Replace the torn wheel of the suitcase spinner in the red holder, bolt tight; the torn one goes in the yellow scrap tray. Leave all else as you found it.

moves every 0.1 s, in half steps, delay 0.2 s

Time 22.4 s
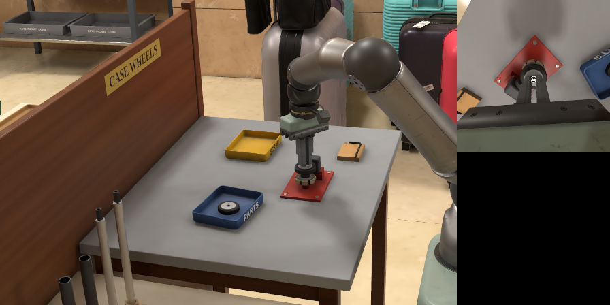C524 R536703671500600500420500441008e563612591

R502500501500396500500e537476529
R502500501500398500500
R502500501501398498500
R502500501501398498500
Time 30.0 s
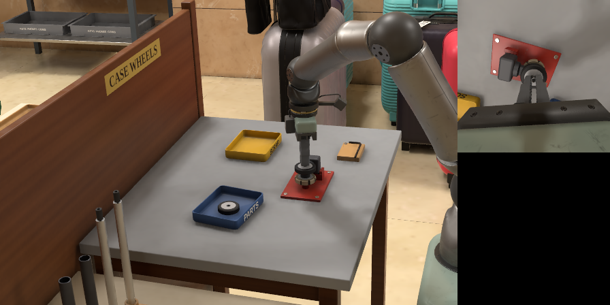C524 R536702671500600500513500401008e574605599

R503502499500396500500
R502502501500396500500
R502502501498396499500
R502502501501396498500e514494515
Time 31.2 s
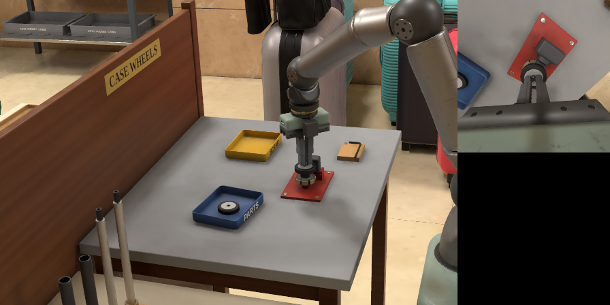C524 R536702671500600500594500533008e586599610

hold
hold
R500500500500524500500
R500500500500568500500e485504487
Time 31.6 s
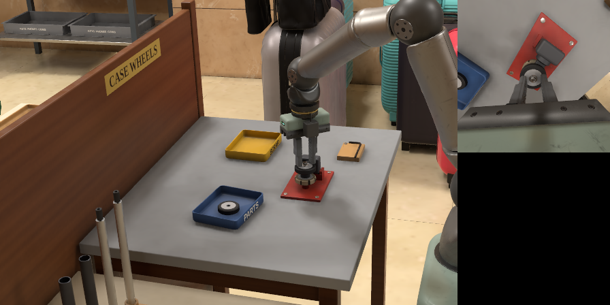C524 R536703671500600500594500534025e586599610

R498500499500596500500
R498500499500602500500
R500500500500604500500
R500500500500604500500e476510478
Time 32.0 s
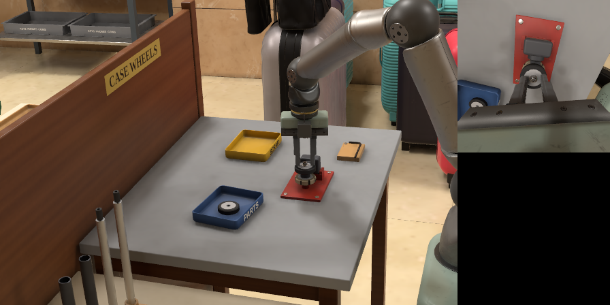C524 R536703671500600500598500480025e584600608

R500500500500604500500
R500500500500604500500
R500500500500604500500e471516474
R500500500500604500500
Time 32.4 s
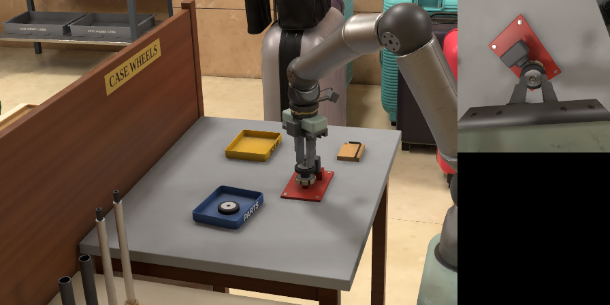C524 R536703671500600501554500416025e579602603

R500500500500604500500e465520472
R500500500499604502500
R498500499500604500500e460528468
R500500500498604499500
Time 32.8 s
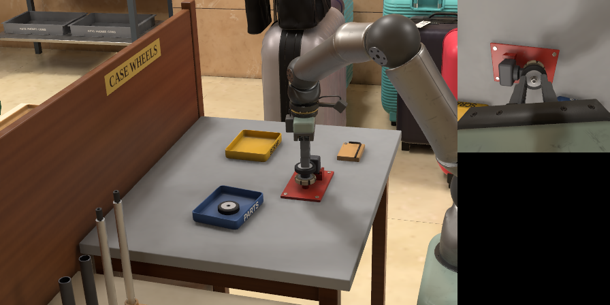C524 R536702671500600501476501403025e572605597

R500502500500604500500e453536468
R502500501500604500500
R499500497500602500500e455542471
R500500500500602500500
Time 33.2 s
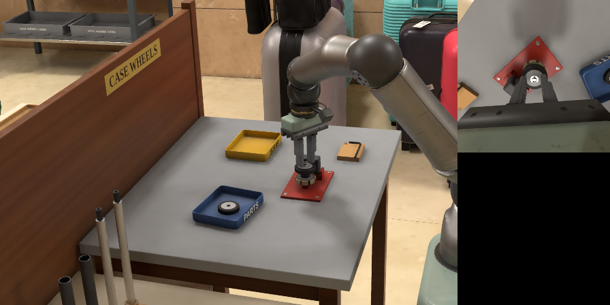C524 R536702671500600500413501450025e563612590

R500502500499604502500e457546478
R499502502499604502500
R500500500500604500500
R500500500500604500500e461550485
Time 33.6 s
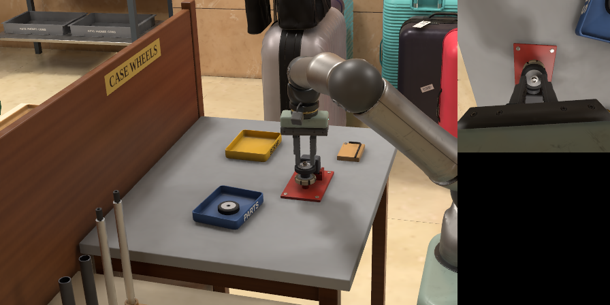C524 R536702671500600500404500528025e553622585

R500500500500604500500
R500502500500604500500e465552491
R502500501500602500500
R500500500500598500500e471546497
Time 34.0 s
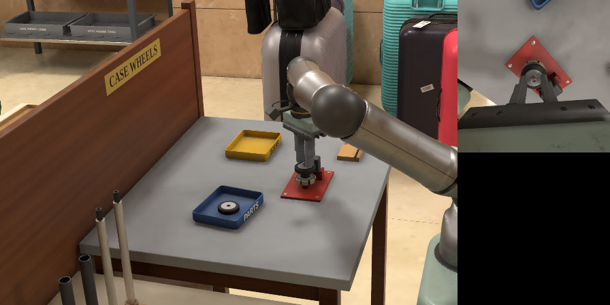C524 R536702671500600500454500589025e545633581

R500500500499576502500
R500502500500538500500
R500500500500512500500
hold
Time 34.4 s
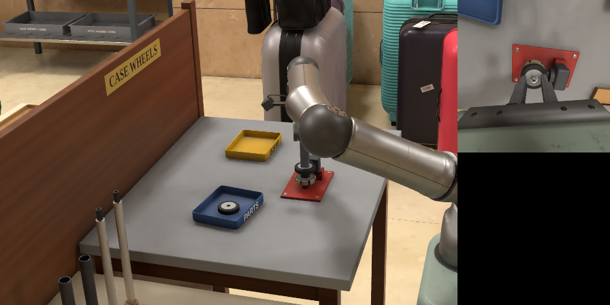C524 R536702671500600500516500599025e539642580

R501500498500500500500
R500500500500500500475
R500500500
hold
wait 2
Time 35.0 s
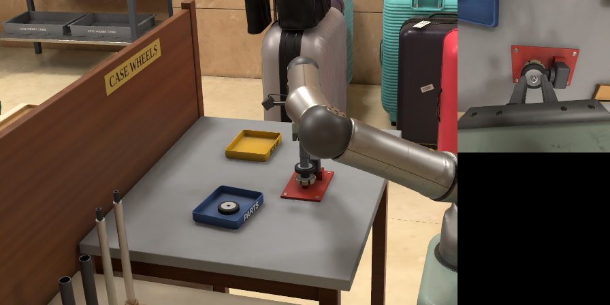C524 R536702671500600500518500598025e538643580

hold
R500500500500492500500
R500502500500456500500e510484503
R500502500500416500500
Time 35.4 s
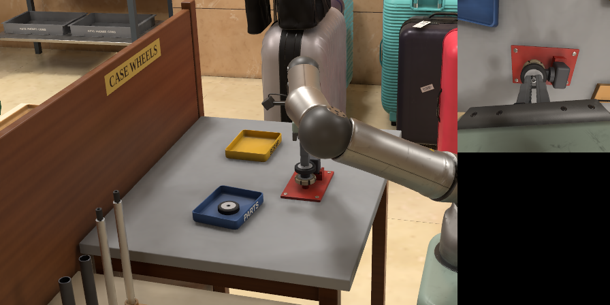C524 R536702671500600501518499598008e538643580

R500502500500400500500e528456505
R501502498498396499500
R501502498499396497500
R501502498500396500500e534452511
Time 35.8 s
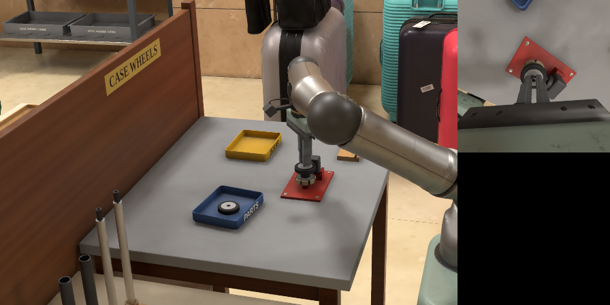C524 R536702671500600501456499590008e542636581

R501502498500396500500
R501502498498396499500
R501502498498396499500e539454523
R501502498498396499500
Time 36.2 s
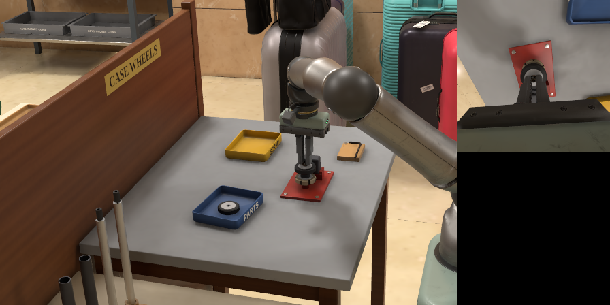C524 R536702671500600501405500531008e550625583

R501502498501396498500
R503502499500396500500e544460527
R503502499498396499500
R503502499499396497500
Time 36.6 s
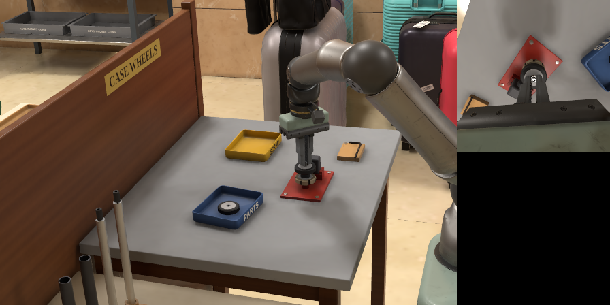C524 R536702671500600501408500462008e560615588

R503502499501396498500e541470530
R503502499500396500500
R503502499498396499500e536478530
R503502499498396499500
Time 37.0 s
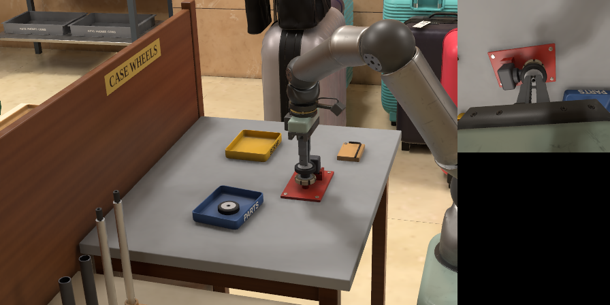C524 R536702671500600501473501404008e570607595

R503502499501396498500
R503502499500396500500e526488523
R503502499500396500500
R502502501501396498500
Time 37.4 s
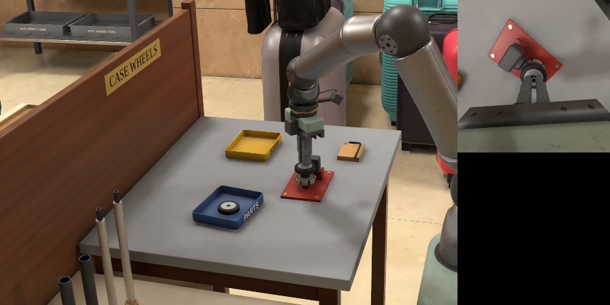C524 R536702671500600501551501414008e578602602

R502502501501396498500
R502502501500396500500e515494517
R502502501500396500500
R502502501501404498500
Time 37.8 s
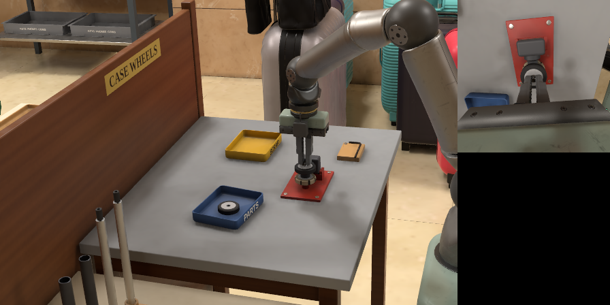C524 R536702671500600500598500478008e583600607

R502502501500442500500
R502502501500480500500
hold
hold
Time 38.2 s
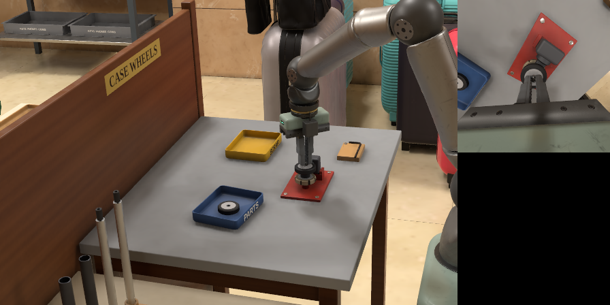C524 R536702671500600500594500533008e586599610

R502502501500502500517
hold
hold
hold
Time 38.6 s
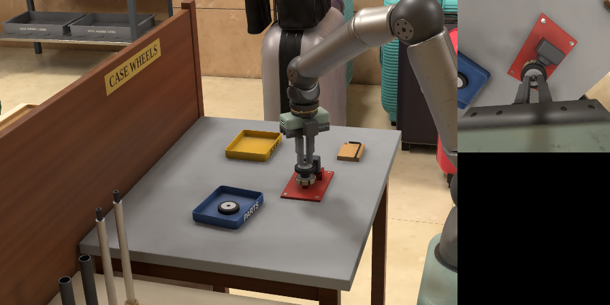C524 R536702671500600500594500534024e586599610

R500500500500508500500
R498500499500544500500
R498500499500584500500e484506484
R500500500500602500500
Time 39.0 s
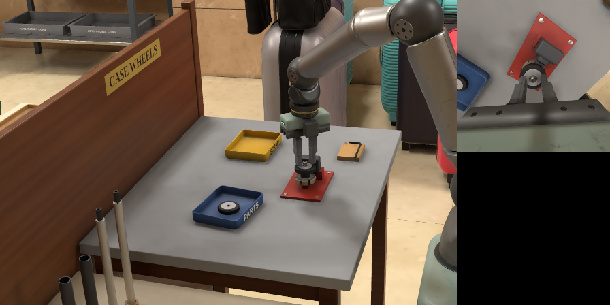C524 R536702671500600500596500526025e586599610

R500500500500604500500
R502500501500604500500e479508481
R500500500500604500500
R500500500500604500500
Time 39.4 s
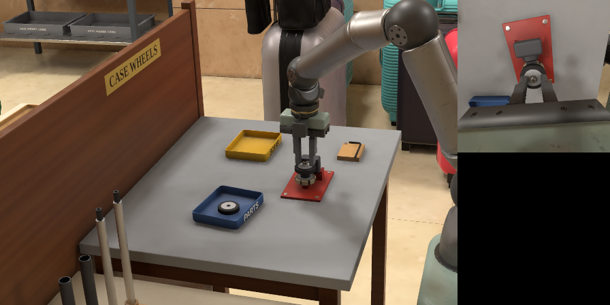C524 R536702671500600501588500452025e583600606

R500500500500604500500e470514476
R498500499500604500500
R500500500500604500500e465518472
R502500501499604502500
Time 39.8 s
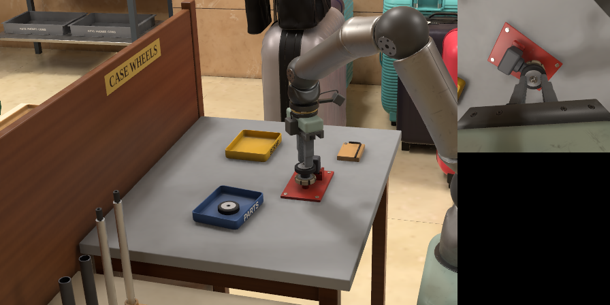C524 R536702671500600500526500403025e577603601

R500500500500604500500e462526469
R500500500500604500500
R498502499500602500500e455534469
R502500501500602500500
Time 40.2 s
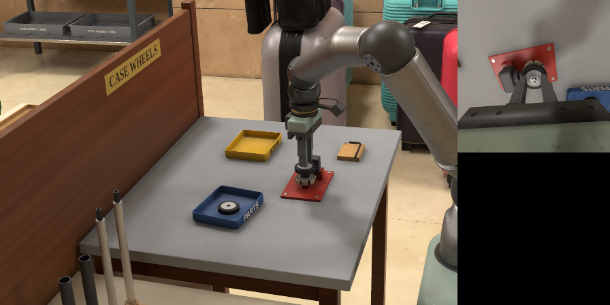C524 R536702671500600501448501415025e569607595

R498500499500604500500e453540470
R500500500499604502500
R500502500499604502500e455546477
R502500501500604500500
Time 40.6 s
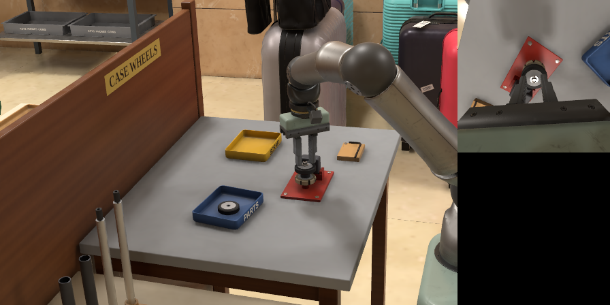C524 R536702671500600501402500478025e559615588

R498500499500604500500
R500500500500602500500e461550485
R500502500500602500500
R499502502500604500500e463550490
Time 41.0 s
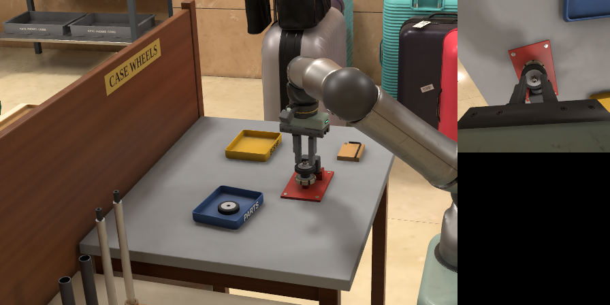C524 R536702671500600500417500555025e550625583

R502500501499604502500
R500500500499600502500e470548495
R500500500500590500500
R498502499500558500500
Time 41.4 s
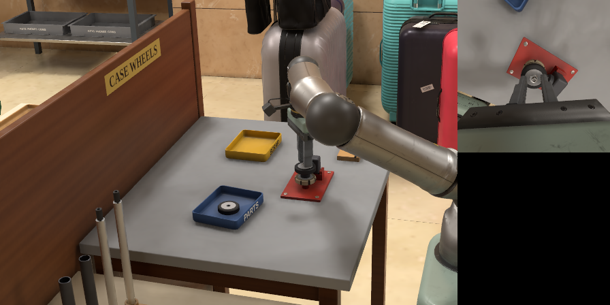C524 R536702671500600500481500598025e542636581

R500500500500524500500
R500500500500508500500
hold
hold
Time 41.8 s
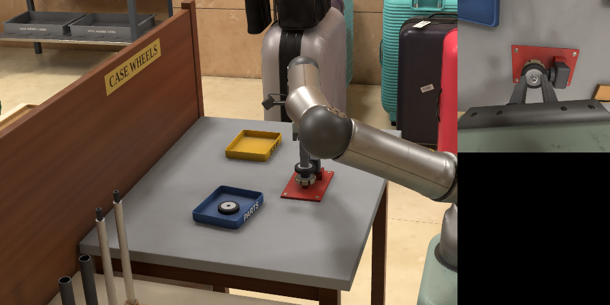C524 R536702671500600500518500598025e538643580

R500500500500498500475
hold
hold
hold
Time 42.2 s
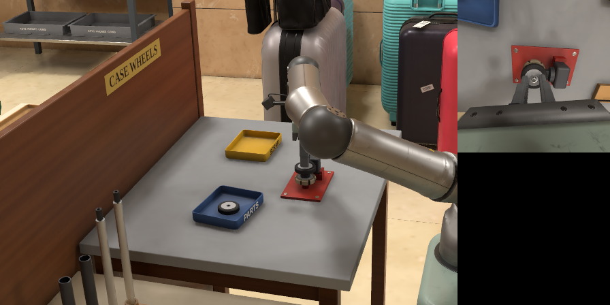C524 R536702671500600501518499598009e538643580

R500502500500492500500
R500502500500456500500e510484501
R500502500500416500500
R501502498500398500500e528454505
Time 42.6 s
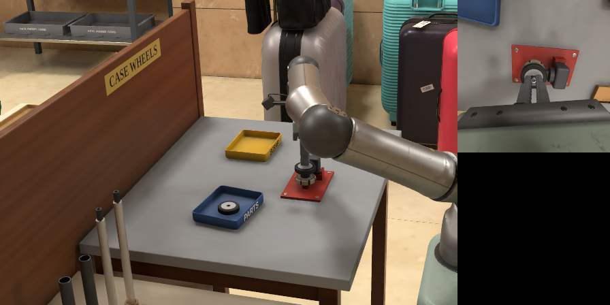C524 R536702671500600501516499599008e539642580

R501502498498396499500
R501502498499396497500
R501502498500394500500e536452512
R501502498500396500500
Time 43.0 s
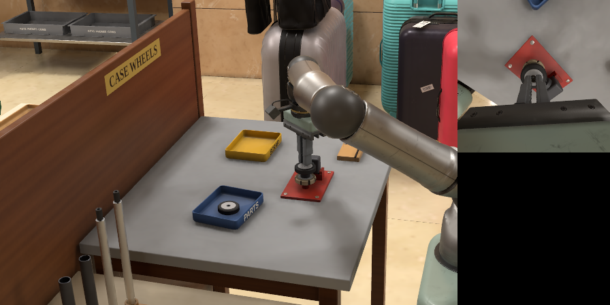C524 R536702671500600500447500585008e544633581

R501502498499396497500
R501502498499396497500e540454521
R501502498498396499500
R503502499500396500500e544456527
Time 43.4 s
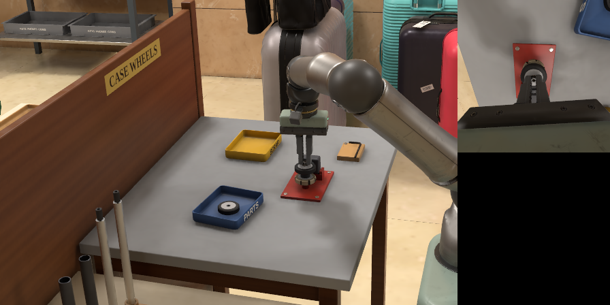C524 R536702671500600501401500511008e553622584

R503502499500396500500
R503502499498396499500e543464530
R503502499498396499500
R503502499501396498500
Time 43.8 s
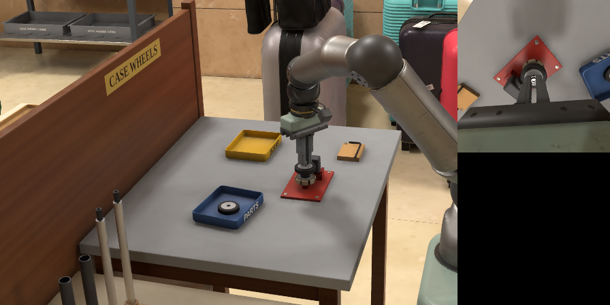C524 R536702671500600501423500436008e563612590

R503502499501396498500e538474531
R503502499498396499500
R503502499498396499500e533482529
R503502499500396500500
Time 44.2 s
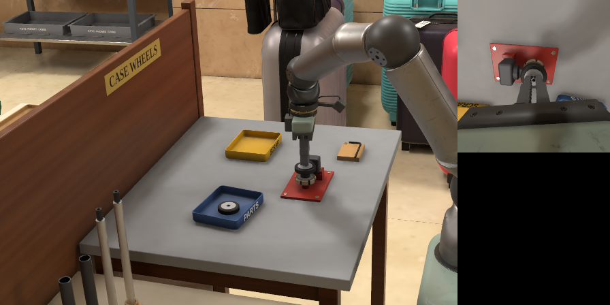C524 R536702671500600501493501400008e572606597

R503502499501396498500
R503502499501396498500e522490522
R503502499500396500500
R502502501498396499500
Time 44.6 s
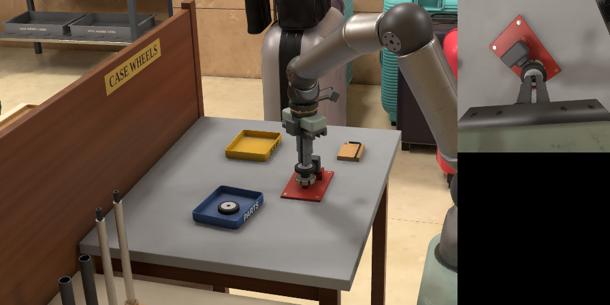C524 R536702671500600501567500426008e580602603

R502502501499396497500
R502502501500396500500e513494512
R502502501500404500500
R502502501500440500500
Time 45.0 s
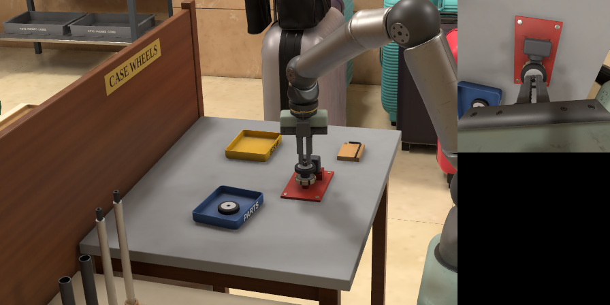C524 R536702671500600500600500497008e584600608

R502502501500480500500
hold
hold
R502502501500502500517
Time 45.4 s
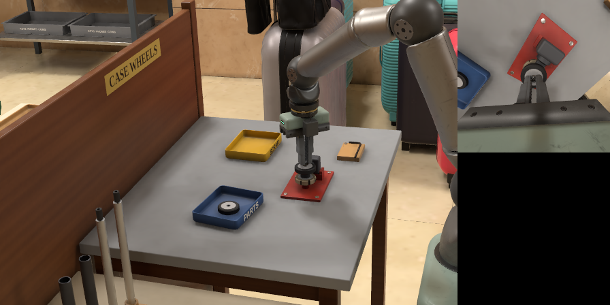C524 R536702671500600500594500534008e586599609

hold
R500502500
hold
R500500500500522500500
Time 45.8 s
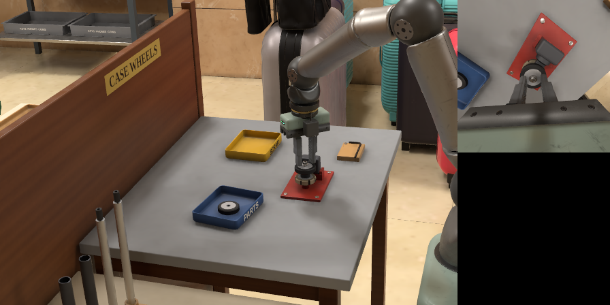C524 R536702671500600500594500533025e586599609

R500500500500562500500
R500500500500590500500
R500500500500598500500e481508481
R500500500500600500500
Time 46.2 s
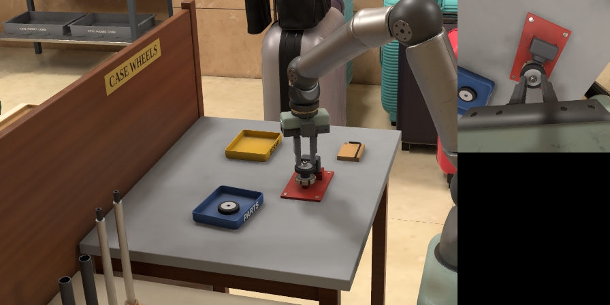C524 R536702671500600500600500502025e585599609

R498500499500598500500
R500500500500598500500e477508480
R500500500500598500500
R500500500500598500500
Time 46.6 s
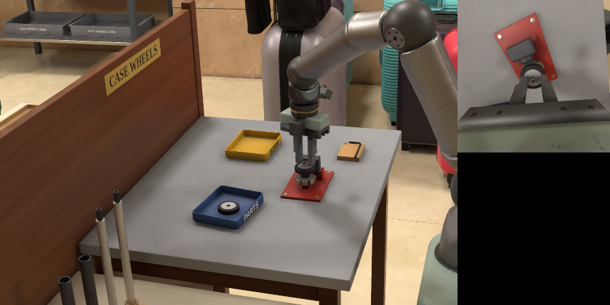C524 R536702671500600500580500440025e581601605

R500500500500598500500e471516474
R500500500500598500500
R498500499500598500500e465522472
R500500500499598502500
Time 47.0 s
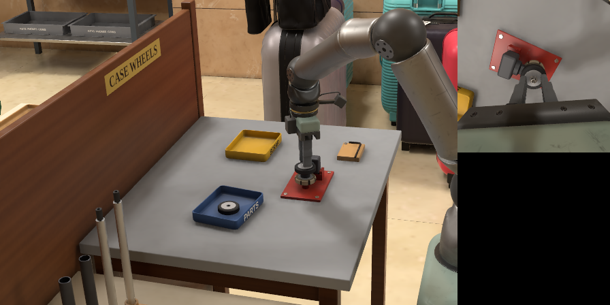C524 R536702671500600501507501400025e576604600

R500500500500598500500e459526470
R502500501500598500500
R498502499500598500500e457534471
R502500501500598500500
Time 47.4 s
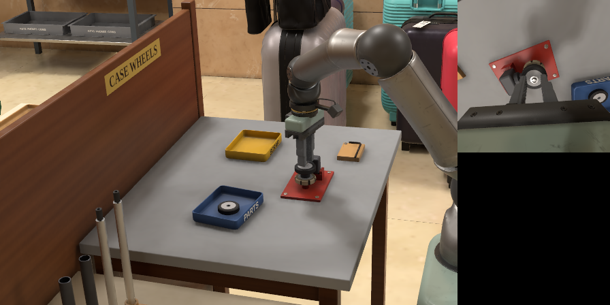C524 R536702671500600500436501423025e568609593

R500500500500598500500e456540473
R500500500499598502500
R498502499499598502500e459544478
R500502500500596500500
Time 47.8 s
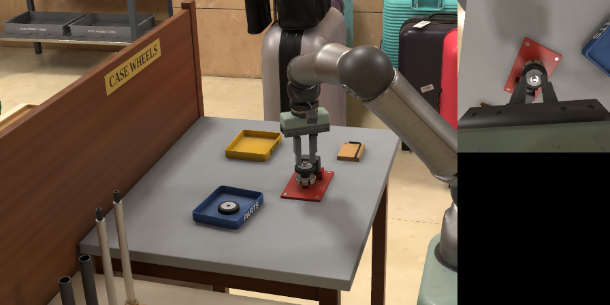C524 R536702671500600500401500488025e558617587

R500500500500592500500
R502500501500572500500e472534489
R500500500500538500500
R500500500500512500500
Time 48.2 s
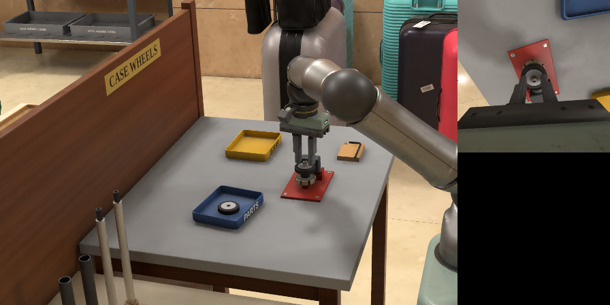C524 R536702671500600501414500551025e550626583

hold
R500502500500500500500
R500500500500500500475
R500500500
hold
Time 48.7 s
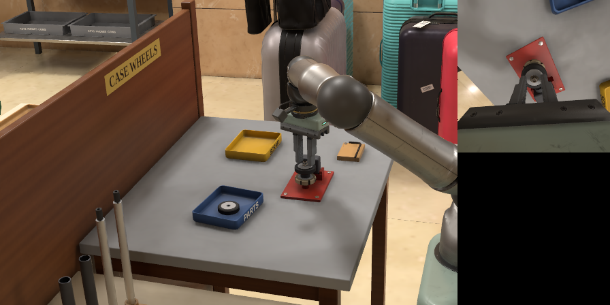C524 R536702671500600501424500565025e547629582

hold
R501502498498492499500
R501502498498458499500
R501502498500422500500e530466512
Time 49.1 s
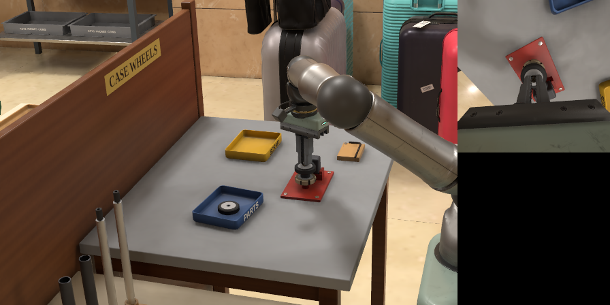C524 R536702671500600501424500565008e547629582

R503502499500404500500
R501502498500400500500e538456520
R503502499498400499500
R503502499499400497500
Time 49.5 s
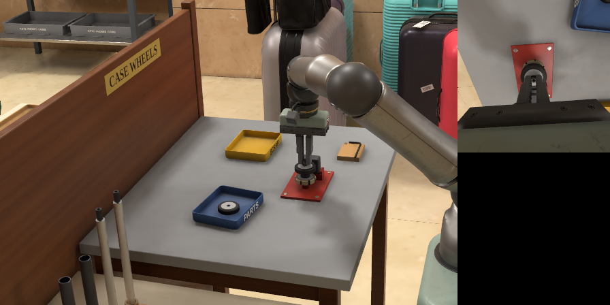C524 R536702671500600501405500530008e553622584

R503502499500400500500e542464526
R503502499500402500500
R503502499501402498500
R503502499501400498500e540470532
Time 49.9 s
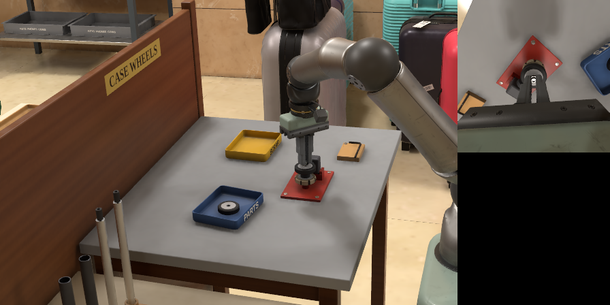C524 R536702671500600500415500447008e562613590

R503502499498400499500
R503502499498400499500e535478530
R503502499500402500500
R503502499501400498500
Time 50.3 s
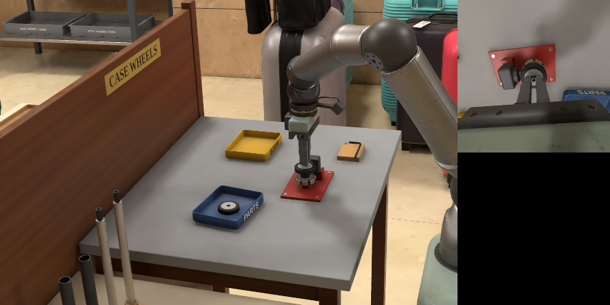C524 R536702671500600500475500403008e572606597

R503502499501400498500e526486525
R503502499500402500500
R503502499500402500500
R503502499500400500500e519494519
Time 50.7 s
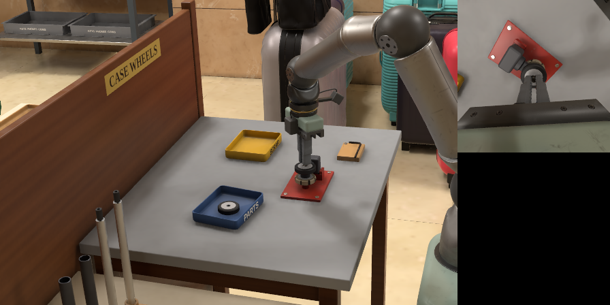C524 R536702671500600501548500412008e578602602

R503502499501400498500
R503502499501400498500
R503502499498400499500
R503502499498408499500
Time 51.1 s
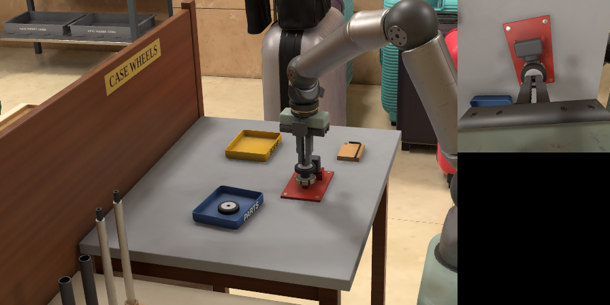C524 R536702671500600501595500469008e583600606

R503500499501444498500
R502500501500480500500
R500498500500496500500
hold
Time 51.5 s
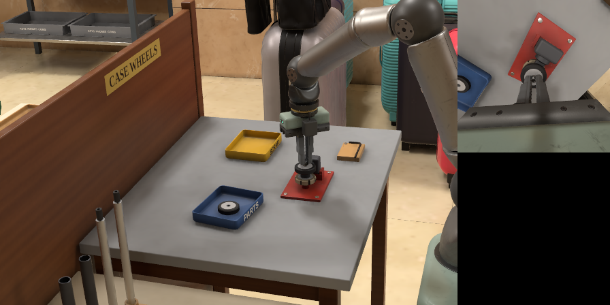C524 R536702671500600500595500530008e586599610

hold
hold
hold
R500504500500500500540
R500504500500500500540
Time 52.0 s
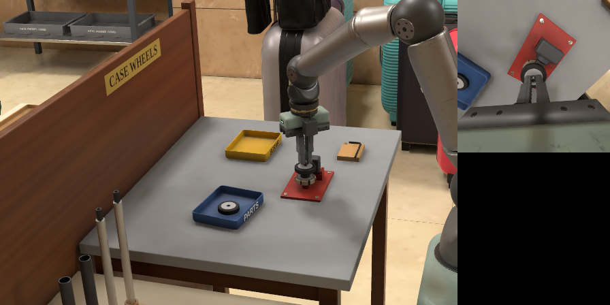C524 R536701671500600500595500532008e587599610

R500502500500500500540
R500500500500500500519
hold
hold
